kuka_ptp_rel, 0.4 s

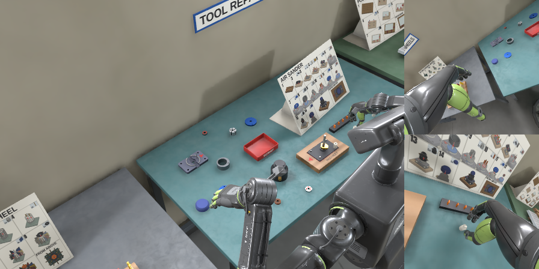R joints 95 102 -116 107 -129 43 -126, 368 -561 917, 0 -1 -100, 88 -48 1, 27, tips 15 26 124, 24 68 126, 7 68 125, -10 40 66, -22 39 60. L joints 103 88 -46 130 103 -106 44, 290 340 1249, 0 0 -100, -100 0 0, 96, tips 15 12 123, 21 -106 124, 4 -106 125, -13 -107 122, -28 -104 102. Torso joints 470. Base. Camera -218 854 2266, 55 -46 -69, -71 -70 -10

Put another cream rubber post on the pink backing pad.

R: PTP_REL {A1 -2.19, A2 -3.05, A3 -4.11, A4 -2.92, A5 -4.81, A6 -5.02, A7 6.53}
R: GRIP(32.0)
R: SET_thumb({thumb_x 0.0, thumb_y -3.1, thumb_z 0.0})
R: SET_index({index_x 0.2, index_y 2.6, index_z 0.2})
R: SET_middle({middle_x 0.0, middle_y 3.1, middle_z 0.0})
